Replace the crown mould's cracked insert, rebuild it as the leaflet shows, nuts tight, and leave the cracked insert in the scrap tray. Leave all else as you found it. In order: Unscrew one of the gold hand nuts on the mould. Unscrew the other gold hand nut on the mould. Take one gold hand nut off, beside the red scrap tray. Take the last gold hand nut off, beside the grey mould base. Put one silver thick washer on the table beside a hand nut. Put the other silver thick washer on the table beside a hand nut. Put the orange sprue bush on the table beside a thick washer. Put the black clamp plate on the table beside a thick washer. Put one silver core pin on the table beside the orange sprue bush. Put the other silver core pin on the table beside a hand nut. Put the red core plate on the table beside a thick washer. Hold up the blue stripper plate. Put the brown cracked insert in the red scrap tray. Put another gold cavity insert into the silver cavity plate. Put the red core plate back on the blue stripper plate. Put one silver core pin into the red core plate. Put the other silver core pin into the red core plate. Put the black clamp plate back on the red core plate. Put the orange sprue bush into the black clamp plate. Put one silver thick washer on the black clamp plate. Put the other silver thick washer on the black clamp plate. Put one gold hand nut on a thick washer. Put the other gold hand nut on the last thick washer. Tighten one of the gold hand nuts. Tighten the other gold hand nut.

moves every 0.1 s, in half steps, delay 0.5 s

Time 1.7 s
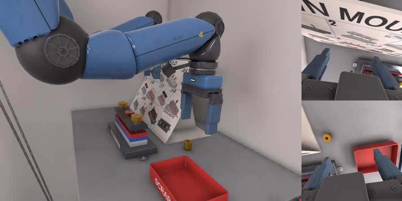C516 R532547363500600500540500408094e467501319 L502529457500600500540500409094e435495421

hold
R495498503 L500502492501512498500
R488496507500502500496 L499504481503532497495
R485494510 L499508467503552497500
R483494510500502500493 L496514453502570499492
R480494511500504500500 L494516447502582501500
R476492514500504500495 L493516442501584502497
R471492517 L493516442499584502500
R468494518500504500497 L490516446499584502497
R466496518 L487518447499584502500
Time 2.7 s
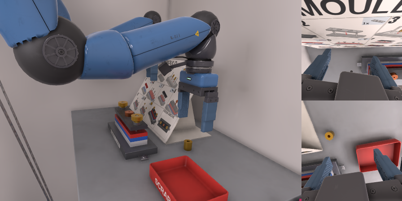C516 R530546365500600500539500408094e466502319 L502530452502600501511501401086e433497418

R464496517500504500496 L487516449499584502497
R464496517500506500500 L486516451499584502500
R463498515502504501497 L484516450499584502497
R465500515502504501500 L482516450499584502500
R467500514499504502500 L480518449500584500500
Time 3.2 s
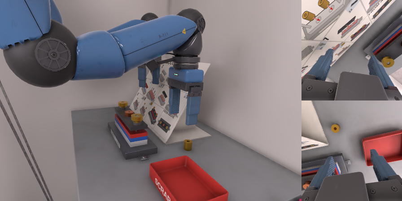C516 R522544370500600500536500407080e462503319 L499535436501600501435501424080e428501411

R472500511499504502500 L480518451500584500500
R479500509500502500496 L481516456500582500496
R482500506500502500500 L485512465500570500500
R484500506 L488508474500552500500
R491498504500502500500 L491506485498532499500
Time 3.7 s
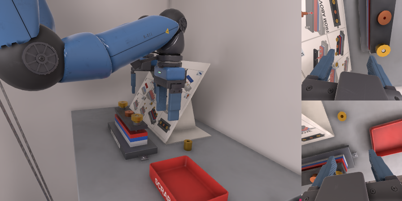C516 R512544374500600500532500405073e458504319 L495540422500600500400500496074e421504405

R496498501 L497502495
L500500500500502500500
hold
hold
B497503500
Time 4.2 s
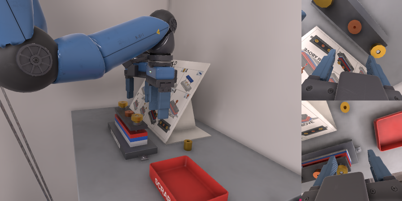C516 R507544376500600500529500404069e455504318 L491544412500600500419500559070e414506401

B490510499
B482517499
B478520499
B479519499
B485514500
hold
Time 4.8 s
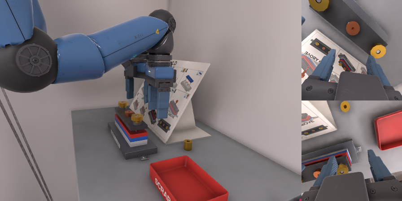C516 R506544376500600500529500404069e454505318 L490544412500600500419500559070e413506401

hold
hold
hold
hold
hold
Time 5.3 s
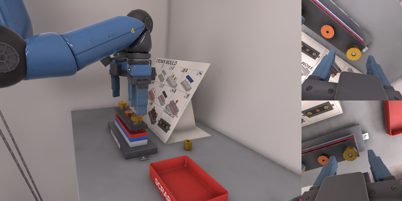C516 R491543381501600500529499404069e441504323 L475543417501600500420501559070e400506406

R491496504
hold
hold
hold
R502516501500500500481 L502516501499500502481
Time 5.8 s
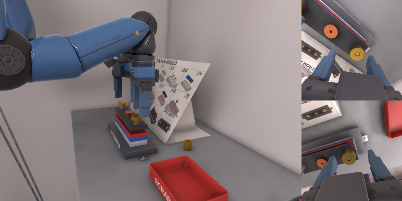C516 R494544380500600500529500404069e442505323 L479544416500600500420500559070e401506406

R495530503500500500477 L495528505499500502477
R493532504 L491532504
R495528503500500500460 L496528501501500498461
R498518499500500500466 L498516499
R501506498502498501500 L503506497500498500500
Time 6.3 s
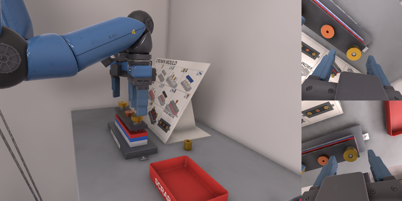C516 R493544381500600500529500404069e441504323 L477544417500600500420500559070e400506406

L505506497
R502502499500494500500 L505506497498494499500
R502502499500474500500 L505506497498474499500
R502502499500450500500 L505506497501450498500
R503502497500420500500 L505506497501422498500
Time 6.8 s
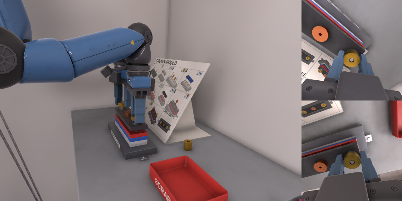C516 R492551382500600500529500404035e440505322 L476550418500600500420500559034e399506406

R503502497500398500500 L505504495500398500500
R503502497500390500500 L505504495500388500500
R503502495500388500500 L507504496501388498500
R505502495500386500500 L507504498501388498500
R505502495500386500500 L507504498501388498500
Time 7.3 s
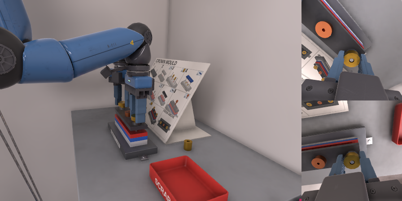C516 R492551382500600500555500417035e440505322 L476550418499600501406499534034e399506406

R505502495498388499500 L507504498501388498500
R507502496498388499500 L507504498501386498500
R507502496500386500500 L507504498502386499500
R507502496500386500500 L507504498502388501500
R507502496501388498500 L507504498500388500500
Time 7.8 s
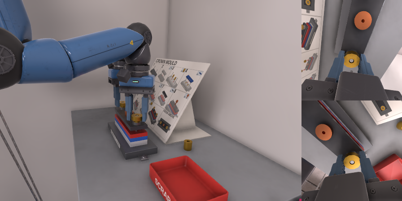C516 R492551382500600501600500498035e440505322 L476550417499600500417499444033e399506406

R509502496501388498500 L507504498500386500500
R509502496501386498500 L507504498502386501500
R509502498501390498500 L507504498502390501500
R509502498501412498500 L507504498500412500500
R509502498501438498510 L507504498500436500510
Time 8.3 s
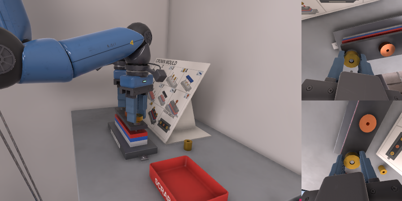C516 R491551382499600500548500588035e440505322 L476550417499600500510500401033e399506406

R509502498500466500508 L507504498500464500500
R508502500500488500500
L507504498500498500500
hold
hold
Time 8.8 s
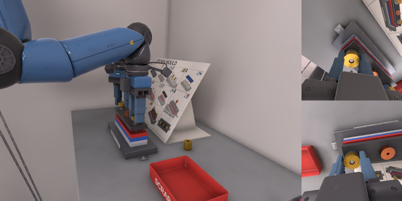C516 R491551381499600500447500585035e440505322 L476550417499600500592500460033e399506406

R498498499
hold
hold
hold
R500500500500522500500 L500500500500522500500
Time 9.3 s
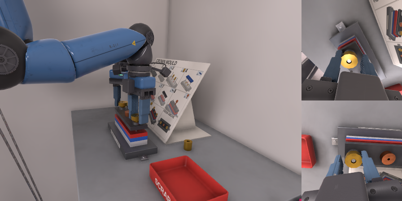C516 R493551381499600500439500579043e441505322 L477551417499600500595501470044e399506406

R500500500500548500500 L500500500500548500500
R500500500500574500500 L500500500500574500500
R500500500500594500500 L500500500500594500500
R500500500500602500500 L500498500500602500500
R500500500500604500500 L500500500500604500500
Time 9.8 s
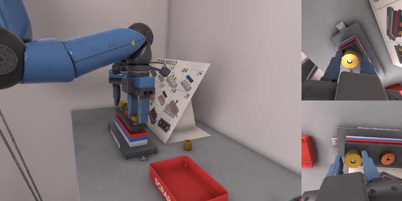C516 R492551381500600500439500579043e441505322 L477551417499600500595500470043e399506406

R500500500500604500500 L500500500500604500500
R498500499500604500500 L498500499500604500500
R498498499498604499500 L498500499500604500500
R500498500498604499500 L500500500500604500500
R500500500500604500500 L500498500500604500500
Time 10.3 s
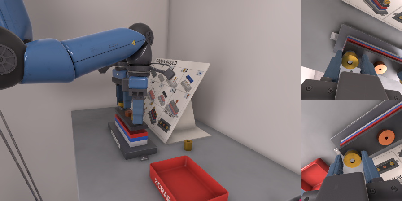C516 R492551381499600500518500598043e441505322 L477551417500600500541500409043e399506406

R500500500500604500500 L500498500500604500500
R500500500500604500500 L500500500500606500500
R500500500500604500500 L500500500500604500500
R500500500500604500500 L500500500500604500500
R500500500500604500500 L500500500500604500500
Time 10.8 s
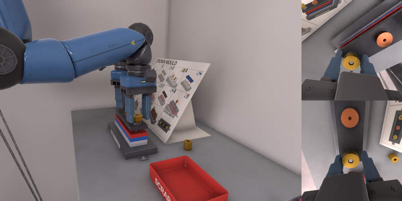C516 R492551381500600500589500546043e440505322 L477551417500600500454500411043e399506406

R498498499500604500500 L500500500500604500500
R498498499500606500500 L500500500500604500500
R500500500500604500500 L500500500500604500500
R502500501500600500483 L500500500500602500483
R500500500500582500500 L500498500500582500500
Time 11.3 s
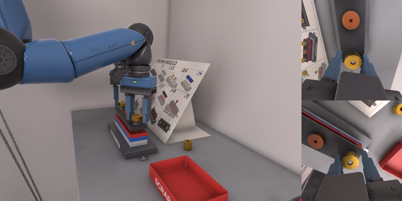C516 R493551381500600500586500450043e440505322 L477551417500600500400500493043e399506406

R498500499500558500500 L500498500500558500500
R498500499500530500500 L500500500500530500500
R501500498500504500500 L498500499500504500500
R500500500500476500500 L498498499500476500500
R500498500500448500500 L500500500500448500500
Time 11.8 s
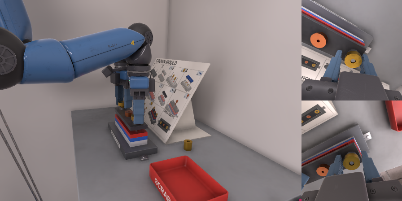C516 R493551381500600500497500400043e440505322 L477551417500600500446500584043e399506406

R500498500500418500500 L503500497500418500500
R501498498500394500500 L503500497500394500500
R499498498500386500500 L503498495500384500500
R499498496500386500500 L503498495500382500500
R501498496499384502500 L503498495500384500500
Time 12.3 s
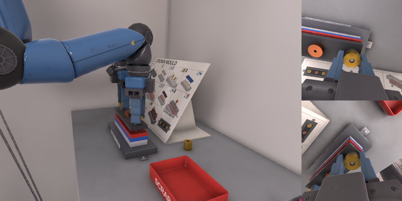C516 R492551382500600500485500401035e440505322 L476551418500600500456500590035e399506406

R502498494499384502500 L506498493500382500500
R502498494500384500500 L506500493500382500500
R504498493500384500500 L508500494501382498500
R504498493500384500500 L508500494501382498500
R506498491500384500500 L510500494501384498500
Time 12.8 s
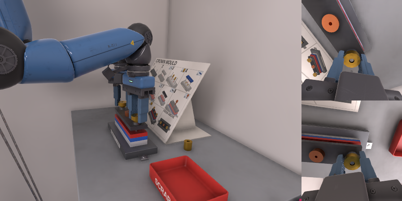C516 R492551382500600500573500431035e440505322 L476551418499600500401499515035e399506406

R508498492500384500500 L509500496500384500500
R510498492500386500500 L509500496500382500500
R510498492499386498500 L507500498500382500500
R510500494499384498500 L507500498500384500500
R509500496501384498500 L507500498502382501492
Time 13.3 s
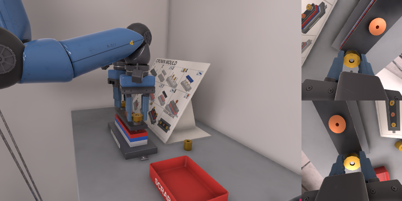C516 R491551382500600500593500536035e440505322 L475551418499600500443500418035e398506406

R509500496501388498500 L507500498502386501500
R509500498501410498500 L507500498500408500500
R509500498502436499510 L507500498500434500510
R509500498502464499509 L507500498500464500500
R509500498501488498500 L507500498500488500500
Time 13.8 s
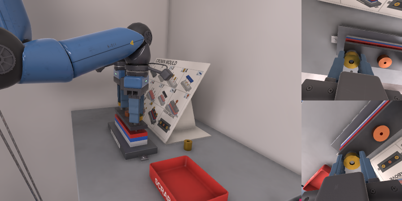C516 R491551382499600500508500600034e440505322 L476551417499600500549500413033e399506406

hold
hold
hold
R499498502
hold
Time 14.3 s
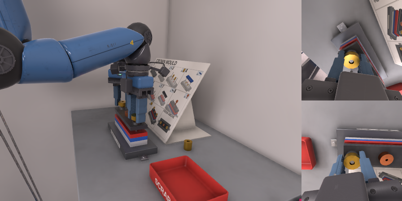C516 R491551381499600500438499579034e440505322 L476551417500600500595500470041e399506406

hold
hold
hold
hold
hold
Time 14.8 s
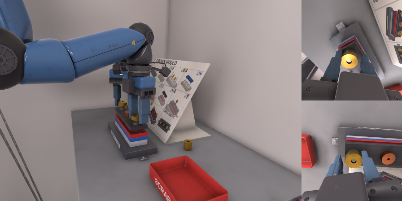C516 R493551381500600500438500579043e441505322 L477551417499600500595500470043e399506406

R498500499 L496498499
hold
R498498499
hold
hold
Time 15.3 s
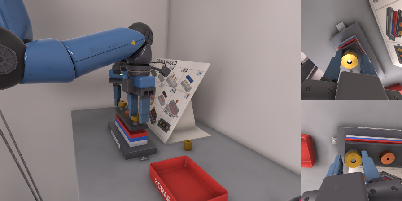C516 R493551381500600500438500579043e440505322 L477551417500600500595500470043e399506406

R500500500500522500500 L500500500500522500500
R500500500500548500500 L500500500500548500500
R500500500500574500500 L500500500500574500500
R500500500500594500500 L500498500500594500500
R500500500500602500500 L500498500500602500500
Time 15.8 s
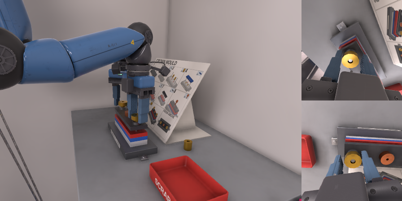C516 R492551381500600500438500579043e440505322 L476551417500600500595500470043e399506406

R500498500500604500500 L500500500500604500500
R498498499500604500500 L500500500500604500500
R498500499500604500500 L500500500500604500500
R500500500500604500500 L498500499500604500500
R500500500500604500500 L498500499500604500500
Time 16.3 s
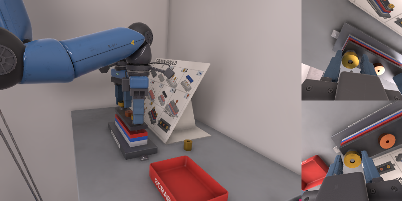C516 R492551381500600500498500600043e440505322 L476551417499600500559500419043e399506406

R500500500499604502500 L500498500500604500500
R500498500499604502500 L500498500500604500500
R500498500500604500500 L500500500500604500500
R500500500500604500500 L500500500500604500500
R500500500500606500500 L500500500500606500500
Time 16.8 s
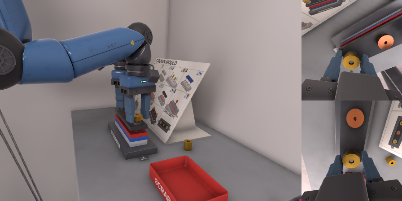C516 R492551381500600500583500555043e440505322 L476551417500600500462500407043e399506406

R500500500500604500500 L500500500500604500500
R498500499500604500500 L500500500500604500500
R498500499499604502500 L500498500500604500500
R500498500499604502500 L500498500500604500500
R502498501500600500483 L500500500500600500483
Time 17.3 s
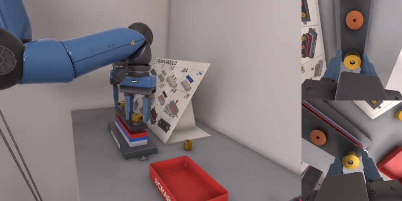C516 R492551381500600500591500458043e440505322 L476551417500600500402500483043e399506406

R500500500500582500500 L500500500500582500500
R498500499500558500500 L498500499500558500500
R498500499500530500500 L498500499500530500500
R500500500500504500500 L501498496500504500500
R500500500500476500500 L503498497500476500500
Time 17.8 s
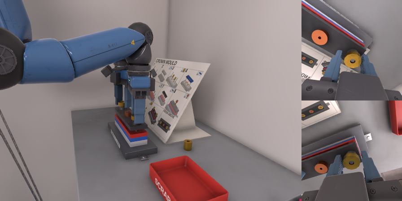C516 R492551381499600500513500401043e440505322 L476551417500600500433500574043e399506406

R500500500500448500500 L501498496500448500492
R500500500500418500490 L501498496500418500500
R501500498500394500500 L503498497500394500500
R499500498500386500500 L503498497500384500500
R499500498500386500500 L503498497500382500500
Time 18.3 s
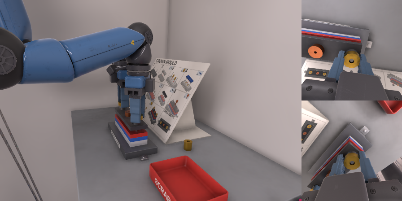C516 R492551382500600500481500402034e440505322 L476551417500600501460499592033e398506406

R501500496500384500500 L503498497500382500500
R501500496500384500500 L503498495500382500500
R502500494500384500500 L505498495500380500500
R502500494500384500500 L505498495500382500500
R503500495500386500500 L505498495502382501500
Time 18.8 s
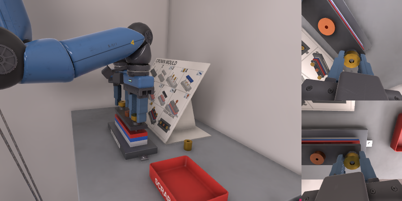C516 R492551382500600500565500424034e440505322 L476551418499600500404499527033e399506406

R504500493500386500500 L507498498502382501500
R506500493500384500500 L507498498501382498500
R505500495501384498500 L507498498502380499500
R505500497501384498500 L507498498502382499500
R505500497500384500500 L507498498502382499500
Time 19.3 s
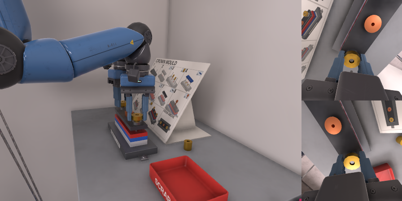C516 R491551382499600500593500536034e440505322 L475551418499600500442499418033e398506406

R505500497500386500500 L509498498502382499500
R505500497501390498500 L508498500502386499500
R505500497501410498500 L506498500502406501500
R505500497500434500510 L506498500502432501510
R505500497500464500500 L506498502502462501500
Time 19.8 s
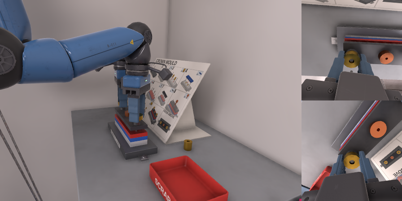C516 R492551382500600500519500598033e440505322 L475551417499600500538500408033e398506406

L506498502502486501500
R504500499500498500500
hold
L502500501500498500500
hold
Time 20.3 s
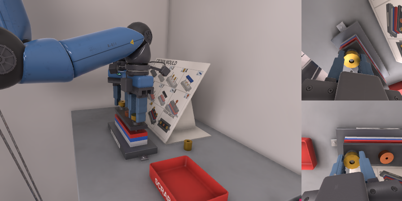C516 R492550382499600500440500580033e440505322 L476550417499600499594500467033e398506406

R498498499
hold
hold
hold
hold
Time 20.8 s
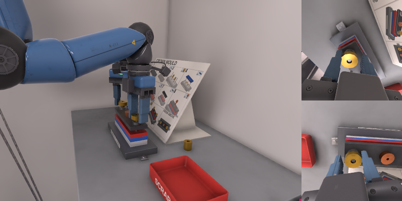C516 R492551381499600500438500578043e441505322 L477550417500600500595500470043e399506406

R500500500500524500500 L500500500500522500500
R500500500500550500500 L500500500500548500500
R500500500500574500500 L498500499500574500500
R500498500500594500500 L498500499500594500500
R500498500500602500500 L500500500500602500500
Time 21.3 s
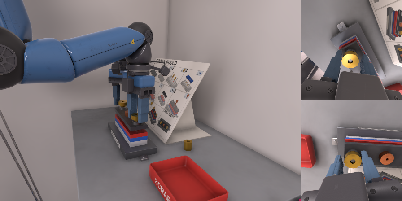C516 R492550381499600500438500579043e440505322 L476550417500600500595500470043e399506406

R500500500500604500500 L500498500500604500500
R500500500500604500500 L500498500500604500500
R498500499498604499500 L500500500500604500500
R498500499498604499500 L500500500500604500500
R500498500500604500500 L500500500500604500500
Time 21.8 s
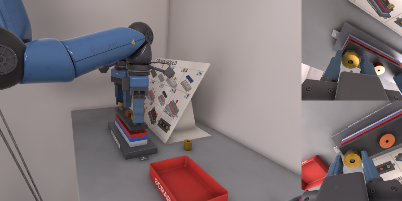C516 R492550381499600500498500600043e441505322 L476550417500600500559500419043e399506406

R500498500500604500500 L500500500500604500500
R500500500500604500500 L500498500500606500500
R500500500500604500500 L500498500500604500500
R500500500500604500500 L500500500500604500500
R500500500500604500500 L500500500500604500500
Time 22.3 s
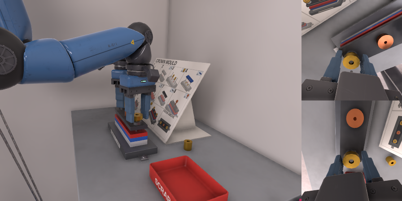C516 R492550381500600500589500546043e440505322 L476550417500600500453500411043e399506406

R498500499500604500500 L500500500500604500500
R498500499500606500500 L498500499500604500500
R500498500500604500500 L499500498500604500500
R500498500500604500500 L501498498500604500500
R500500500500602500483 L500498500500600500483
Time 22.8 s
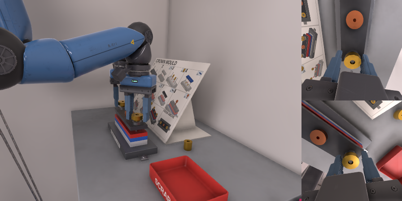C516 R492551381500600500591500458043e440505322 L476550417500600500401500483043e399506406

R500500500500582500500 L500500500500582500500
R500500500500558500500 L500500500500558500500
R500500500502530501500 L500500500500530500500
R500500500502504501500 L502500499498506499500
R501500498500476500500 L502498499498476499500
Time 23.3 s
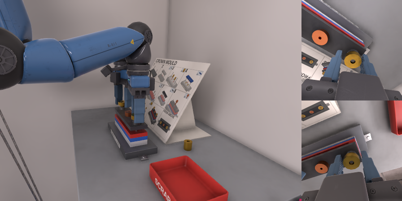C516 R492551381500600500503500400043e440505322 L476550417500600500440500580043e399506406

R502500499500448500492 L502498499500448500492
R501500498500418500500 L503498497501418498500
R501500498500394500500 L503498497501394498500
R501500498500386500500 L503498497500384500500
R501500498500386500500 L503498497501382498500
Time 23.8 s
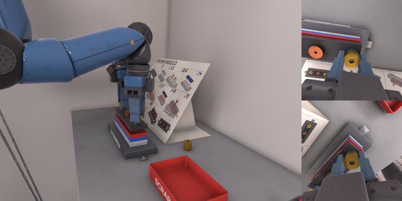C516 R492551382500600500484500401033e440505322 L476550417499600500457499590033e399506406

R503500497500384500500 L503498497501382498500
R503500497500384500500 L505498497500382500500
R503500497500384500500 L505498497500382500500
R503500497500384500500 L505498497502382501500
R503500495500384500500 L505498497502382501500
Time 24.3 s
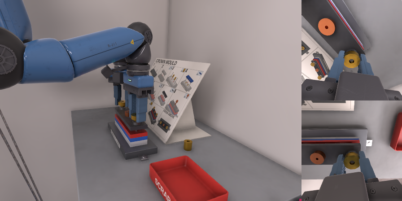C516 R492550382500600500564500424033e440505322 L476550418499600500404499527033e399506406

R505500495500386500500 L505498497500382500500
R505500495500386500500 L507498498501382498500
R505500495500384500500 L507498498502382501500
R505500495500384500500 L507498498502382501500
R507500498500384500500 L507498498502382499500
